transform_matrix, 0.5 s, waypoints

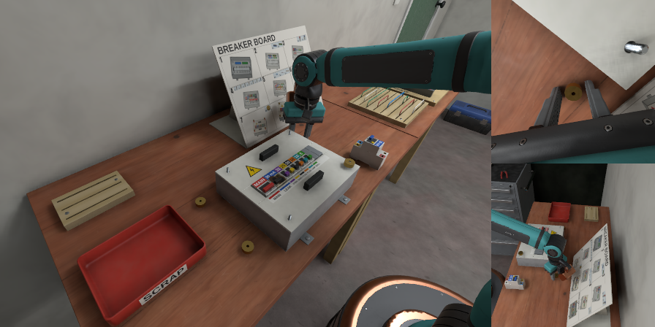R 603 -285 9, 0 0 -100, 87 50 0, 37. Base. Camera 488 373 460, 31 -69 -66, -90 -43 3
matrix: -0.497 0.868 0.001 0.603 0.868 0.497 0.002 -0.285 0.001 0.001 -1.000 0.009; gripper: 0.037
base: 0.000 0.000 0.000

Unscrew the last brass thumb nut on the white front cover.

matrix: -0.019 1.000 0.000 0.581 1.000 0.019 0.003 -0.266 0.003 0.000 -1.000 0.077
